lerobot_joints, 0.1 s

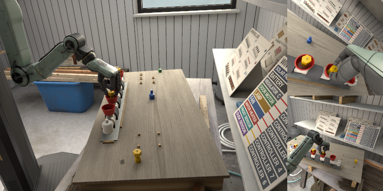R joints 29 -9 131 0 -85 -1, 445 -182 849, 0 0 -100, 88 -48 0, 15, tips 20 32 149, 21 78 150, 8 54 84, -14 50 74. Torso joints 620. Base. Camera 396 -1098 1264, 19 88 -44, 97 -24 -7
{"j1.pos": 29.4, "j2.pos": -8.8, "j3.pos": 131.4, "j4.pos": 0.4, "j5.pos": -85.4, "j6.pos": -0.7, "grip.pos": 13, "thumb_x.pos": 20.1, "thumb_y.pos": 32.1, "thumb_z.pos": 148.6, "index_x.pos": 20.9, "index_y.pos": 78.3, "index_z.pos": 149.9, "middle_x.pos": 8.4, "middle_y.pos": 53.9, "middle_z.pos": 83.6, "ring_x.pos": -13.7, "ring_y.pos": 50.2, "ring_z.pos": 74.3, "t1.pos": 619.5, "forward.pos": 0.0, "left.pos": 0.0, "turn_left.pos": 0.0}

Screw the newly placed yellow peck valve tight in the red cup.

{"j1.pos": 29.4, "j2.pos": -8.8, "j3.pos": 131.4, "j4.pos": 0.3, "j5.pos": -85.4, "j6.pos": -0.6, "grip.pos": 10, "thumb_x.pos": 7.2, "thumb_y.pos": 35.1, "thumb_z.pos": 148.7, "index_x.pos": 32.6, "index_y.pos": 75.7, "index_z.pos": 149.9, "middle_x.pos": 8.4, "middle_y.pos": 53.9, "middle_z.pos": 83.2, "ring_x.pos": -13.7, "ring_y.pos": 50.2, "ring_z.pos": 74.4, "t1.pos": 619.5, "forward.pos": 0.1, "left.pos": 0.0, "turn_left.pos": 0.0}
